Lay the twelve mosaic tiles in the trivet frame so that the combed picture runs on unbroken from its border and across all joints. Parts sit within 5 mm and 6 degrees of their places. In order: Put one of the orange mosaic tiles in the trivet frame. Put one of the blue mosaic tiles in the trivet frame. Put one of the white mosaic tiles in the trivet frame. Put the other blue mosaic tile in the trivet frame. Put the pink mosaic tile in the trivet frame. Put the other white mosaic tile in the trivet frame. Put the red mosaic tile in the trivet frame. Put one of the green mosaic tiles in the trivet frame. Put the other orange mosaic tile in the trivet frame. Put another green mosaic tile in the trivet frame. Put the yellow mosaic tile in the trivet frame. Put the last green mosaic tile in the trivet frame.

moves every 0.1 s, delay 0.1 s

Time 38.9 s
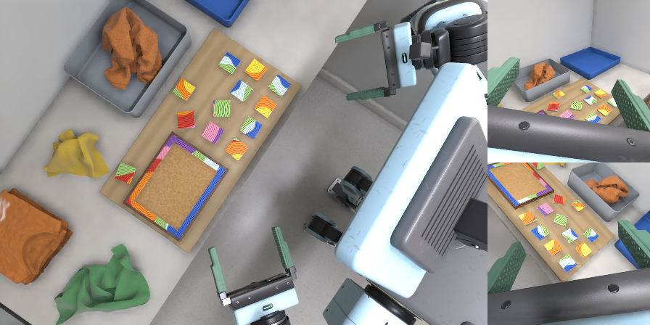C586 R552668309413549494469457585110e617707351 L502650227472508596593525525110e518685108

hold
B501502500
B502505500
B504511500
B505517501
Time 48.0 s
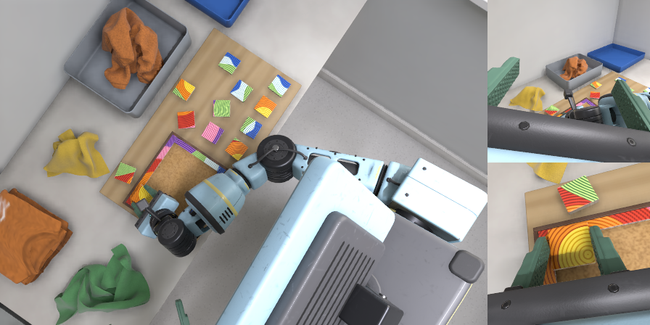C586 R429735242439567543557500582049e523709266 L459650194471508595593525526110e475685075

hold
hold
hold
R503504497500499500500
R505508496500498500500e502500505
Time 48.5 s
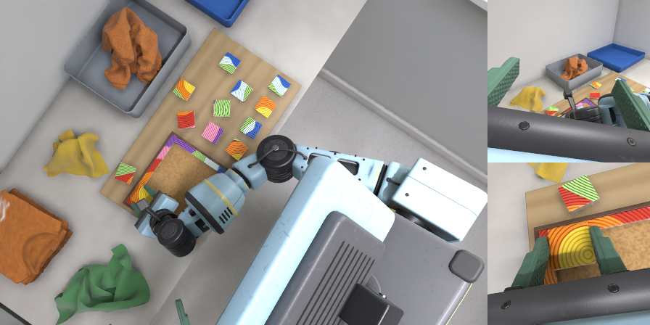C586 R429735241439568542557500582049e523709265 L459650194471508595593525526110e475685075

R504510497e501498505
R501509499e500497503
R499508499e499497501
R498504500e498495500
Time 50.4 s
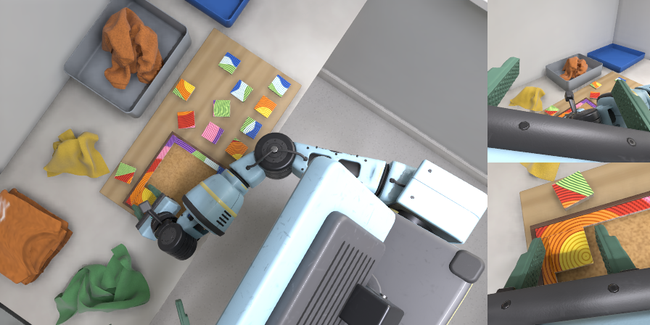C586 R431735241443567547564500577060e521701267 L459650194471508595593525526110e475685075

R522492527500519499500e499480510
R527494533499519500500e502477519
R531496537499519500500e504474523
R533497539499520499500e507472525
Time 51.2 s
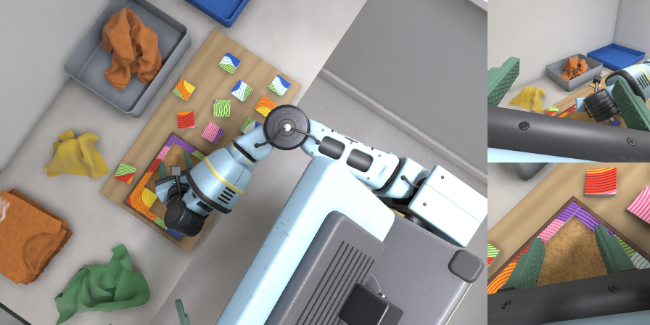C586 R455730269477569569595501531060e525682281 L459650194471507595593525526110e475685075

R533501538499520499500e512471516
R533500538499520499500e512474515
R533501537499520499500e514483517 Le500500500
R533501537499519499500e514484516
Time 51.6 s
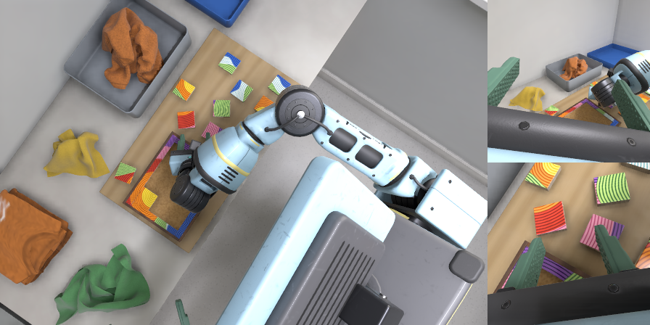C586 R470731285497570572600500503060e530671288 L459650194471507595593525526110e475685075

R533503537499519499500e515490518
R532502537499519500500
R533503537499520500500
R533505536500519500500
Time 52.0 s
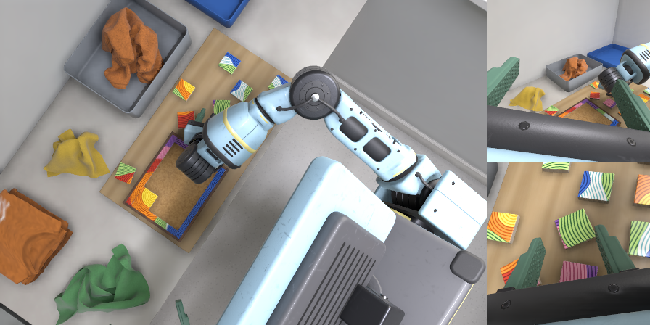C586 R484732301518571568597500475060e537666297 L459650194471507595593525526110e475685075

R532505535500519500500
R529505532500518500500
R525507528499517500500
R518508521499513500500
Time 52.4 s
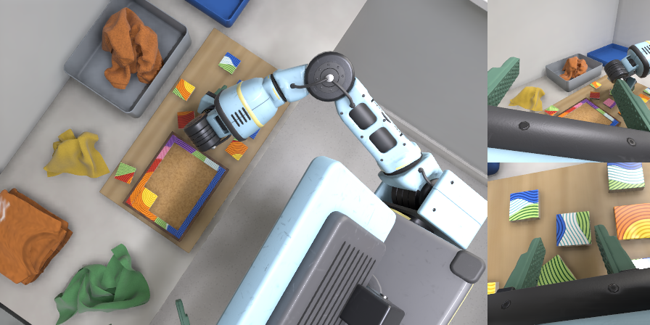C586 R497734315535571560586500450060e545669306 L459650194471508595593525526110e475685075

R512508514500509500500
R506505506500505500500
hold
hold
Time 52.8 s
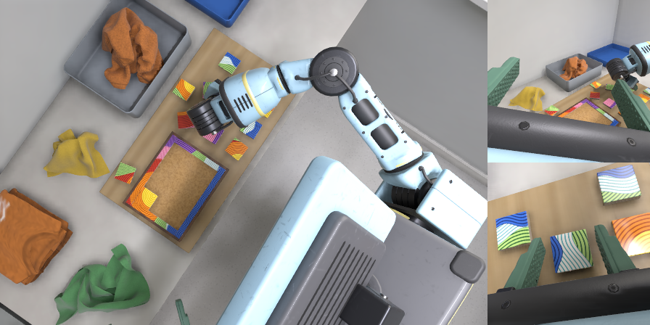C586 R502737320542572555580500440060e549671309 L459650194471508595593525526110e475685075

R497506500500499500500
R495512501500498500500
R497513500
R499509500
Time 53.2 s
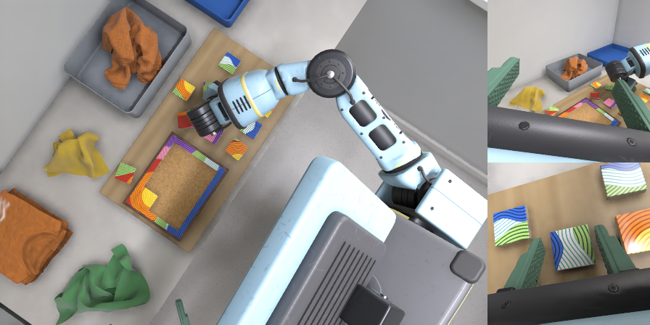C586 R500740320541572556581500441060e548673308 L459650194471508595593525526110e475685075

hold
hold
hold
R500500500500500500485
hold
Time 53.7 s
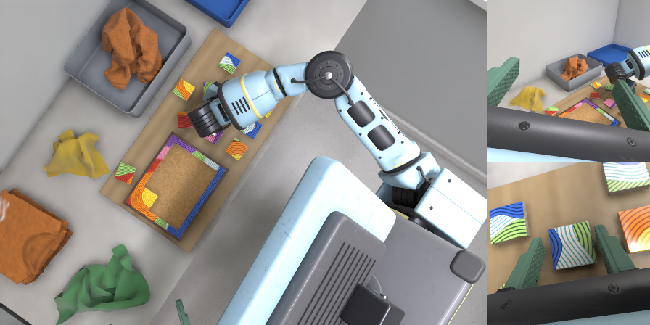C586 R500741320541572556581500441060e547674308 L459650194471508595593525526110e475685075

hold
hold
R500497500500499500500
R500490500500496500495
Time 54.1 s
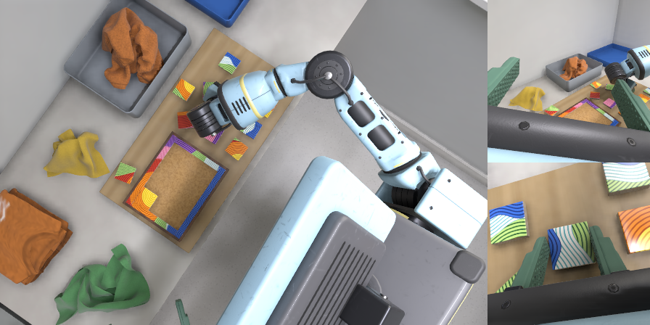C586 R500741320541572556581500441049e547674308 L459650194471508595593525526110e475685075

R499485499500492500500
R498485498500488500500e507483502 Le500500500
R497488495500484500500
R495490492500482500500
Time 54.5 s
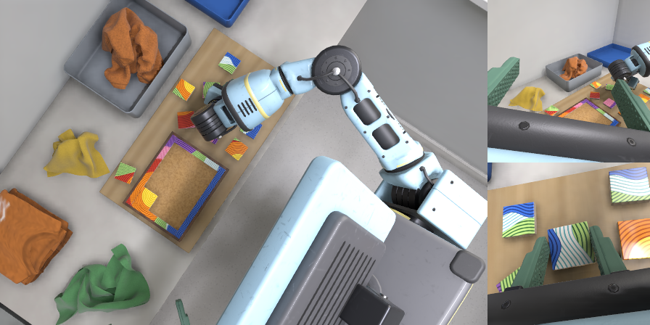C586 R500736319533572561588500453049e549670309 L459650194471508595593525526110e475685075

R494492490500481500500
R494494488500480500500
R494495486500480500500
R493496485500481500500
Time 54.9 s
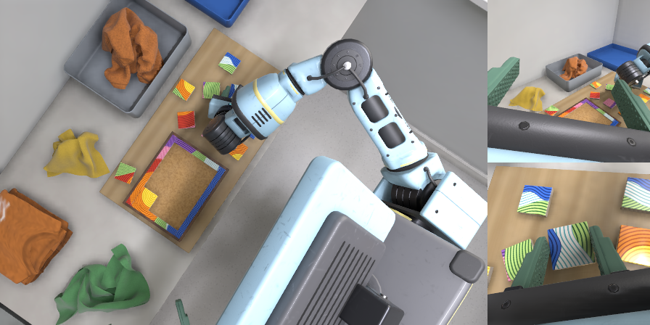C586 R497733315513572568598500481049e553665310 L459650194471507595593525526110e475685075

R493496486500481500500
R493497486499480500500
R493498485499480500500
R493499485500481500500e507491502
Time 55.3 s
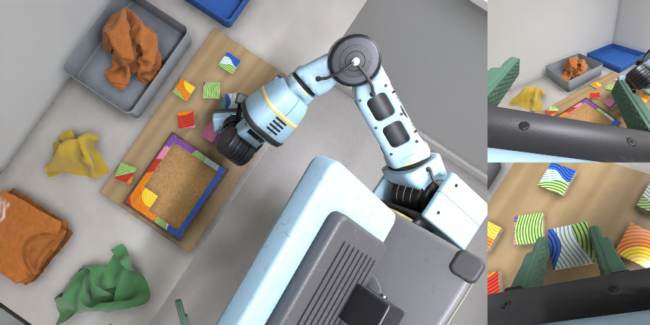C586 R494731309493572569599500510049e556662312 L459650194471508595593525526110e475685075

R493499486500481500500
R493499485500480500500
R494499485500480500500
R494500485500480500500
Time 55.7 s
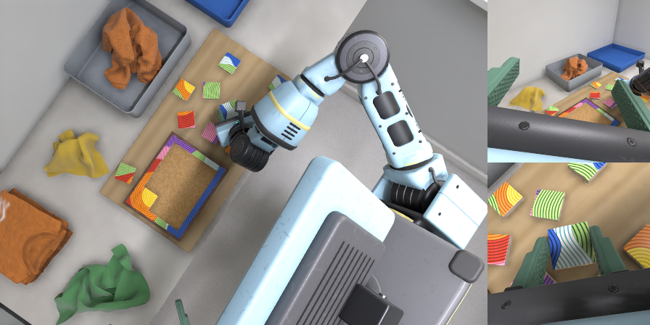C586 R491731302473571565592500538049e558659312 L459650194471508595593525526110e475685075

R493500486499480500500
R493499485499480500500e510496504
R494499485500481500500
R494499484500480500500
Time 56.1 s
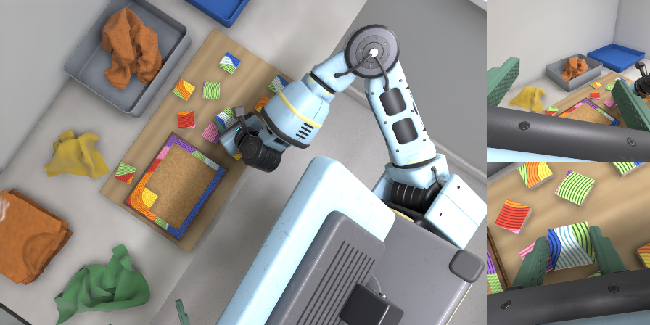C586 R488730296456572554577500564049e563658315 L459650194471508595593525526110e475685075

R494500485499480500500
R493500485499480500500e511499505
R494500485500481500500e509499504
R494500484500481500500
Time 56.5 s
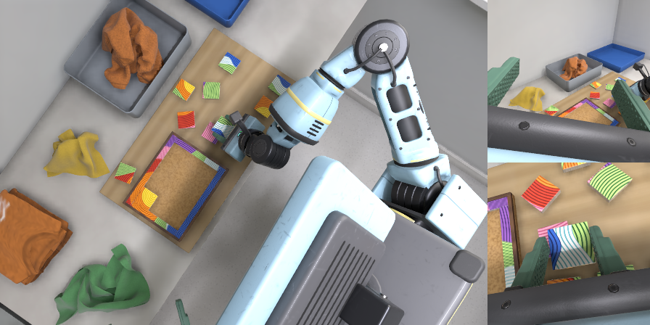C586 R485730289442572538555500583049e567658317 L459650194471508595593525526110e475685075

R494501484499480500500e513511509
R494500485499480501500e514511509
R494500485500480501500e511505506
R494499484500480500500
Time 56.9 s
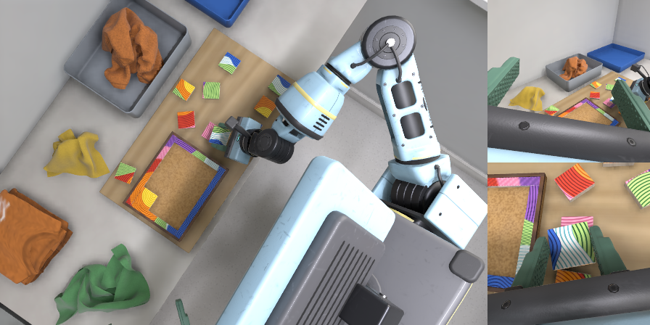C586 R482730283433572520529500596049e572661319 L459650194471508595593525526110e475685075

R494500484500481500500
R494500485499481500500
R495500485499480500500e505504503
R495500485500480500500
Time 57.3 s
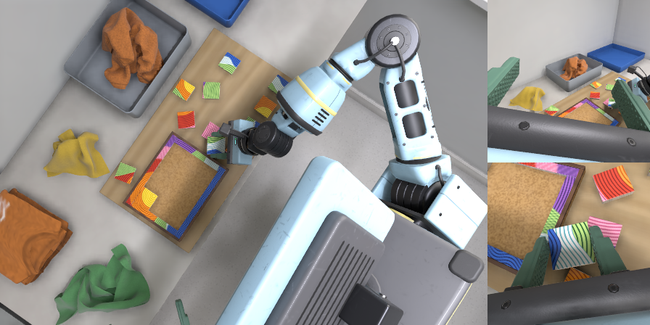C586 R480730276430572500500500600049e574661320 L459650194471508595593525526110e475685075

R495501485500480500500e498500499
R494501484500480500500e497499499
R495501484499480500500e495500498
R495502485500480500500e493502498
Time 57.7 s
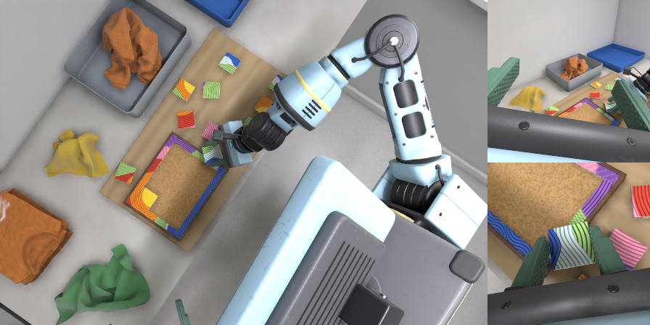C586 R477731269434572479470500595049e574661320 L459650194471508595593525526110e475685075

R495501486500481501500e493507499
R495502485500480501500e492513500
R495502484500480500500e491520501
R495502484500480500500e490525501
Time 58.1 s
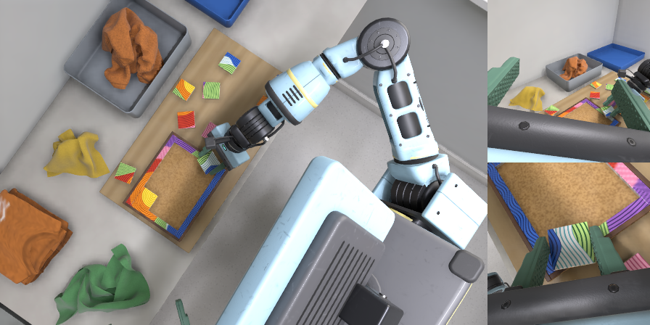C586 R475732263442572461444500583049e571664320 L459650194471508595593525526110e475685075

R496504485500480500500
R496506487500481501500
R497506490500484501500
R498507493500488500500
